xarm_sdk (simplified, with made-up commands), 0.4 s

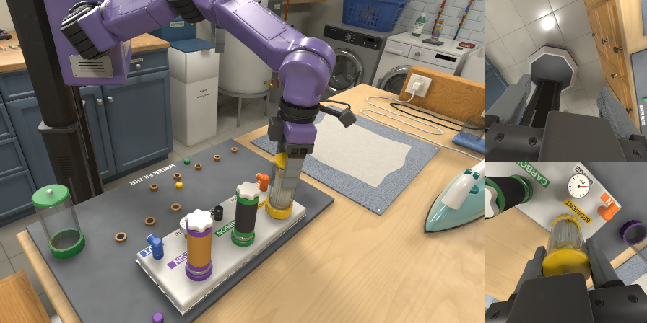R 468 -655 152, 0 0 -100, 11 99 0, 54. L 416 -74 247, 0 0 -100, 0 -100 0, 94. Base. Camera 244 -1114 509, 23 79 -56, 97 -22 8
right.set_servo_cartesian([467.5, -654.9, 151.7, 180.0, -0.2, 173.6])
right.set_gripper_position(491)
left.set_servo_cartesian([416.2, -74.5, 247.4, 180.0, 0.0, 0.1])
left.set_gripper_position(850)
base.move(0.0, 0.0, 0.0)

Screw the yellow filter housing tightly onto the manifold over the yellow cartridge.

right.set_servo_cartesian([467.7, -655.1, 151.5, 179.9, -0.2, 173.5])
right.set_gripper_position(600)
left.set_servo_cartesian([416.9, -74.8, 247.2, 180.0, 0.1, 0.1])
